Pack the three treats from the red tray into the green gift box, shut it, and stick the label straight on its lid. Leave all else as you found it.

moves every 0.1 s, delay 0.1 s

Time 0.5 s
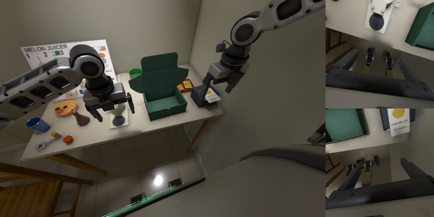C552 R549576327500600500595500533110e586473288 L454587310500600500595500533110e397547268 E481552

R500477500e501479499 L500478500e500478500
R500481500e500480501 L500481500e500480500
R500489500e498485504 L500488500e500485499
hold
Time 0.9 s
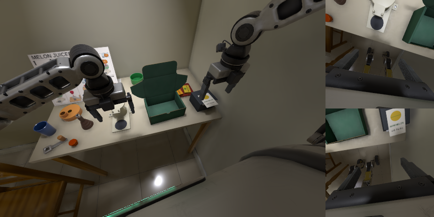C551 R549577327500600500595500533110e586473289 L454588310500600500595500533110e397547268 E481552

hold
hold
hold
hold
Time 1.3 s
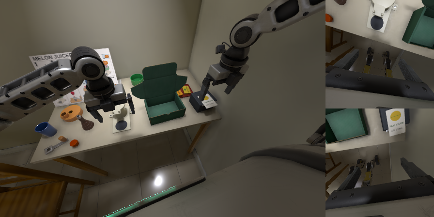C552 R549577327500600500595500533110e586473289 L454588310500600500595500533110e397547268 E481552

B500500502
B501500510
B503500522
B504500534
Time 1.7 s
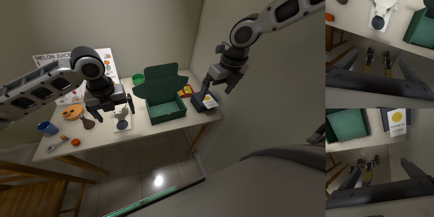C551 R549577327500600500595500533110e585473289 L454588310500600500595500533110e397547268 E481552

R498500501 B505500544
B506500553
L499500499 B507501561
B508501568
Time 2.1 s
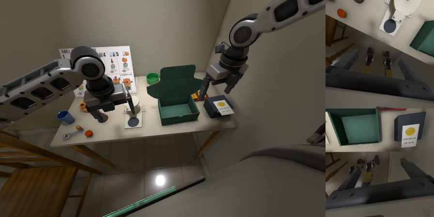C552 R549577327500600500595500533110e585473289 L454588310500600500595500533110e397547268 E481552

B509500573
B509500575
R500500500 B509501575
B508501573
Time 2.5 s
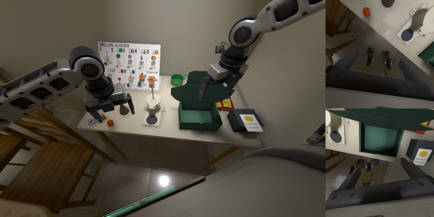C552 R549577327500600500595500533110e585473289 L454588310500600500595500533110e397547268 E481552

B508501570
B507500565
B507500558
B506500549
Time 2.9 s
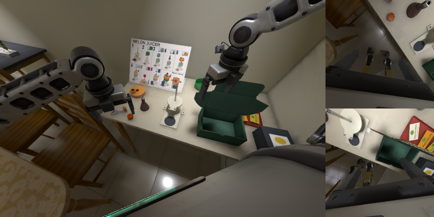C552 R549577327500600500595500533110e585473289 L454588310500600500595500533110e397547268 E481552

B505500539
R501500500 B503500529
L501500500 B502500517
R502500499 L501500501 B503500507
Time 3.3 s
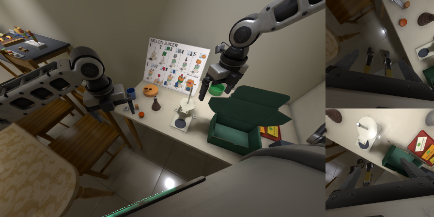C552 R549577327500600500595500533110e586473289 L454588310500600500595500533110e397547268 E481552

L501500501 B512500507
B525501515
L499501502 B534501521
B533501519
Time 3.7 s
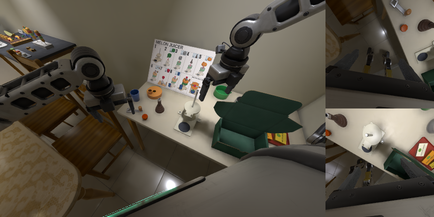C552 R549577327500600500595500533110e586473288 L454588310500600500595500533110e397547268 E481552

B520500512
R501499498
hold
hold
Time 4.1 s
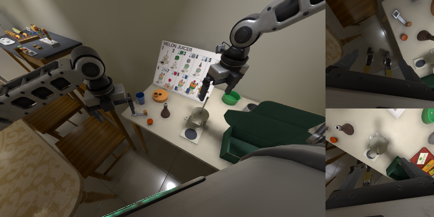C551 R549577327500600500595500533110e585473289 L454588310500600500595500533110e397547269 E481552

hold
hold
hold
hold
